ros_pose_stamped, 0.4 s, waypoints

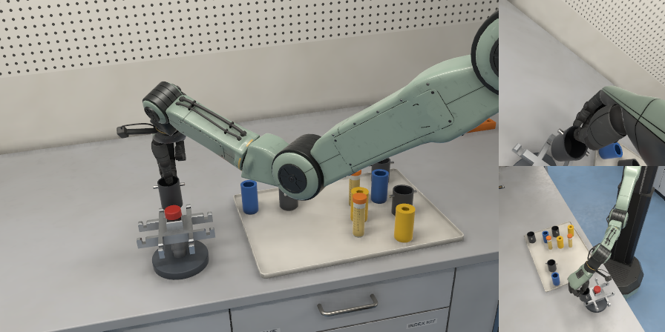R 833 4 1090, -3 3 -100, 76 -65 -4, 0, tips 20 49 148, 30 64 149, 8 63 149, -14 51 67. Base. Camera -63 707 1686, 59 -66 -46, -77 -63 -7
pose: {position: {x: 0.8330, y: 0.0041, z: 1.0896}, orientation: {x: -0.909, y: -0.416, z: 0.008, w: 0.019}}
gripper: {position: 0.0000}
thumb: {thumb_x: 0.0202, thumb_y: 0.0486, thumb_z: 0.1479}
index: {index_x: 0.0303, index_y: 0.0642, index_z: 0.1493}
middle: {middle_x: 0.0084, middle_y: 0.0626, middle_z: 0.1494}
ring: {ring_x: -0.0136, ring_y: 0.0514, ring_z: 0.0672}
base: {forward: 0.0000, left: 0.0000, turn_left: 0.000}

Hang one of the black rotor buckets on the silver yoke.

pose: {position: {x: 0.8293, y: 0.0007, z: 1.0670}, orientation: {x: -0.899, y: -0.436, z: 0.012, w: 0.032}}
thumb: {thumb_x: 0.0220, thumb_y: 0.0699, thumb_z: 0.1392}
index: {index_x: 0.0282, index_y: 0.0543, index_z: 0.1454}
middle: {middle_x: 0.0072, middle_y: 0.0528, middle_z: 0.1444}
ring: {ring_x: -0.0136, ring_y: 0.0515, ring_z: 0.0671}
